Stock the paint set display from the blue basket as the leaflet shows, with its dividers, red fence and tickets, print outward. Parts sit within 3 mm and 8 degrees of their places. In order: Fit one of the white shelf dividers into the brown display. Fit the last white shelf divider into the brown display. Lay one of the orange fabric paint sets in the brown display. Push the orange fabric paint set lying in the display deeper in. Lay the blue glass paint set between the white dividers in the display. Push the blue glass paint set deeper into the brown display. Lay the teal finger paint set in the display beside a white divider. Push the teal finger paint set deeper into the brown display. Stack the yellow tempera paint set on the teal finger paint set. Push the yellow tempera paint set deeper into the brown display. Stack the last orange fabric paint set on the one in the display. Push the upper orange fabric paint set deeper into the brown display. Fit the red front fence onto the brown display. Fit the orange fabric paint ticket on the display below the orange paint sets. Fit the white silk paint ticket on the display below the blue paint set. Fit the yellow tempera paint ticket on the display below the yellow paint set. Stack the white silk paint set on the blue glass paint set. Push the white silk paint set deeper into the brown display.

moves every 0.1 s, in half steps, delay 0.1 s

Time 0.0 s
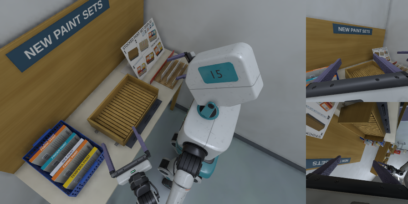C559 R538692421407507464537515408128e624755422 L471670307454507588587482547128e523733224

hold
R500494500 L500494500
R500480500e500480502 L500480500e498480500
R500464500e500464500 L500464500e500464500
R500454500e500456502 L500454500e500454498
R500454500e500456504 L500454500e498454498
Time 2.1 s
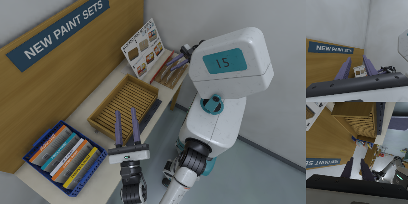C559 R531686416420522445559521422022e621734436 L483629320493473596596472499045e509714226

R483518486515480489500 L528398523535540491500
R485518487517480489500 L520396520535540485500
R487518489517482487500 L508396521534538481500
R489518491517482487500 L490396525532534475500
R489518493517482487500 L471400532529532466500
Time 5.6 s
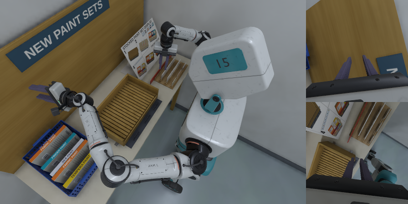C559 R526702433502600498598498481022e586667464 L373668350407529523478407529045e475650270

R507498537525506488500e499448492 L482600412464468473500e496502528
R509500539525508488500e501456492 L492592407462470473500
R508502541525508490500e497460490 L503584404462470473500
R510506543525508492500e499470492 L513576401464470473500
R510512545525510492500e501476494 L521568401464472473500
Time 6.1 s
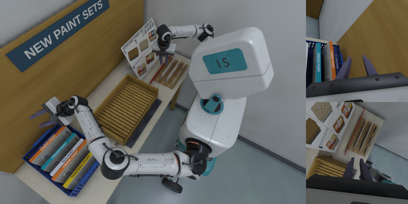C559 R528702444513597521596493473022e585655462 L372693324417553483446430546045e474651276

R510524549527510494500e503478494 L529560402464472471500
R508534549526508496500e509478495 L537554405465472469500
R508548543520504500500e512482497 L546544408465472469500
R509558533514500501500e516488499 L552536410465472467500
R508564521508498505500e516500503 L560528417467472465500
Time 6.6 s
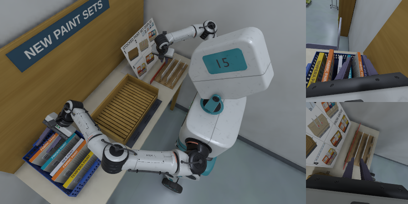C559 R531713456517590539594497467022e588650461 L383707298444562445418467546045e472655282

R507564511502496504500e515512507 L563522423469472467500
R506556501498496504500 L557514441474478472500
R507546495498496504500 L548510456480482476500
R505530494498496504500 L533504473487488483500
R502518498 L520502484491492491500
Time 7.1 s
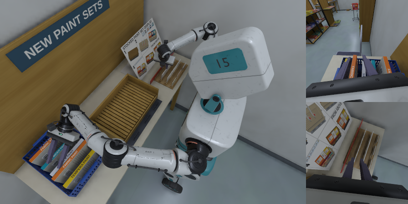C559 R532727457513591540595500470022e591654462 L396710284471558424406498534045e472658286

R500508498 L509500493496496496500
L502500498
L500500500500500500500
hold
B500500499
B500500489
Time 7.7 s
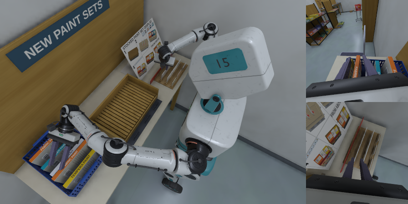C559 R532728456512591540595500470022e591655463 L398710283474557422405500532045e472659287

B500500472
R504502502 L500498504 B500500457
B500500453
B500500460
B500500477
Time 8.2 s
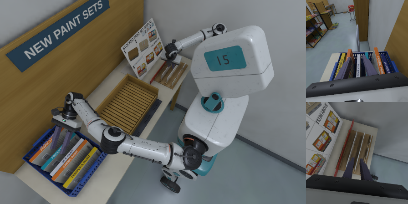C559 R550728462517591537591500458022e610655461 L393710308464557426410500544045e467659304

B505500489
R496498498 L498502496 B517500487
B528499477
R497504506 B530499474
B520500483
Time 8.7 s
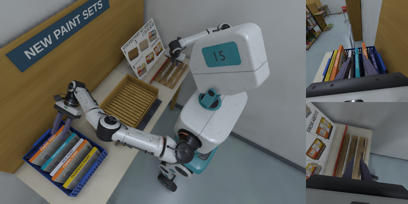C559 R552728469520591536588500452022e611655465 L385711327459558429414500551045e458659318

R502498498
hold
hold
hold
hold
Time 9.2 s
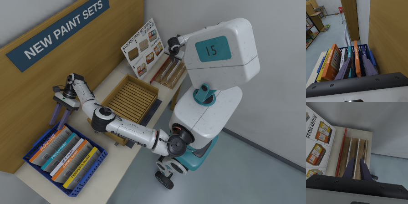C559 R553728472521591536587500450022e611655465 L383710332457557430415500552045e456659320

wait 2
L500500500
R500500500
hold
R502510500
R506530503
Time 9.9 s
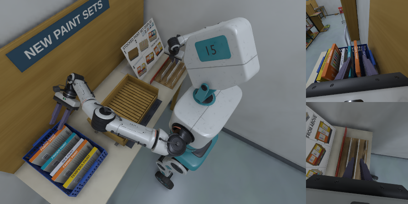C559 R553728472521591536587500450022e611655465 L383710332457557430415500552045e456659320

R506546503
R504552502500502500500
R502546502
R500534500
R500518500
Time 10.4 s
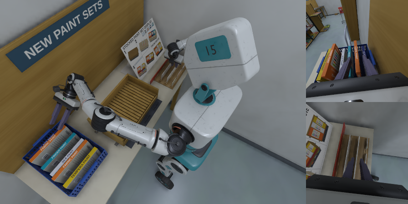C559 R554740473521591536586500449022e610660467 L383710332457557430415500552045e456659320

R500506500
hold
hold
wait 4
R505518509
R510536519
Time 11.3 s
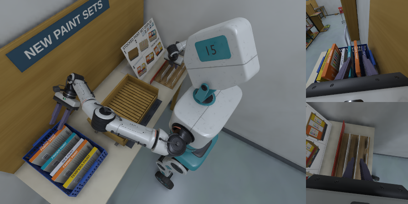C559 R554742473521591536586500449022e610661467 L383710332457557430415500552045e456659320

R512546519
R511546515
R505538509
R502524504
R500512502
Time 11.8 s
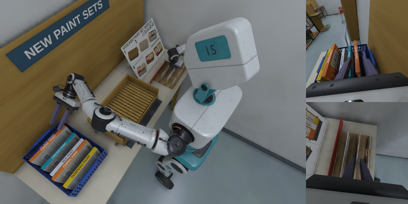C559 R556753477521591536586500449022e611665468 L383710332457557430415500552045e456659320

hold
hold
R500500500500500502478
hold
hold
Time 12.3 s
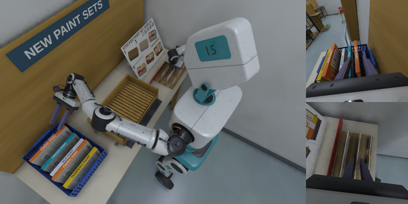C559 R556754477520591536586501449019e611666468 L383710332457557430415500552045e456659320

hold
hold
hold
R500474500e502486498
R498448496498498500500e509472495
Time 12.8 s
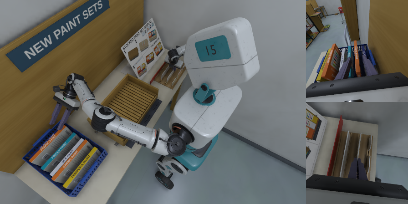C559 R556752477520591536586501449003e612665467 L383710332457557430415500552045e456659320

R492428481500496500500
R485420467500492498500
R474416454500490498500
R465420443500486498500
R454434436500480498500
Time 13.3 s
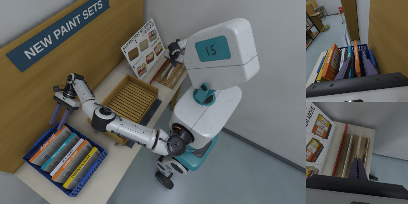C559 R551731467517591537590500457003e609655466 L383710332457557430415500552045e456659320

R440452428500474500500
R428472427500468500500e423466483
R422488427498466500500
R418496426498464500500
R420498427500464502500
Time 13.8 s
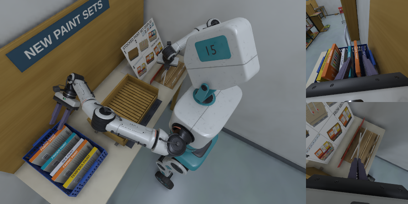C559 R532723447507591541599499485003e588648461 L383710332457557430415500552045e456659320

R418496426500464502500
R418496426498464502500e425490463
R418498426498464500500e427490459
R418496424500464502500
R418498424500462502500
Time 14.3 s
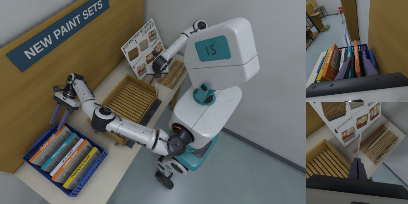C559 R509722427493591541598499519003e567646450 L383710332457557430415500552045e456659320

R418498424500462502500
R420498425500464500500
R420496425500464502500
R420496425498464502500
R424498425498464502500
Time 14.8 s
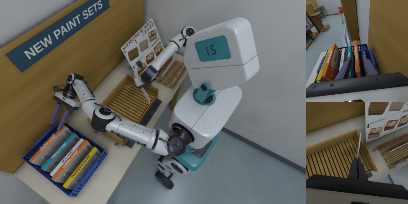C559 R487722406479591535586499551003e551648437 L383710332457557430415500552045e456659320

R430502425500462502500
R438506428500462502500
R446508431500462500500
R450512431500464500500
R454528436500466502500
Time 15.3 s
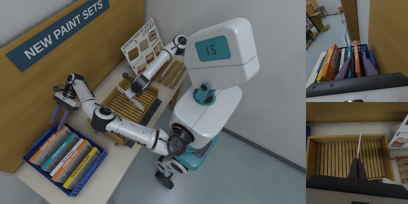C559 R471724386469591526563499578003e541652424 L383710332457557430415500552045e456659320

R461546446500470502500
R475560470500482502500
R489564491
R498550500
R500530502
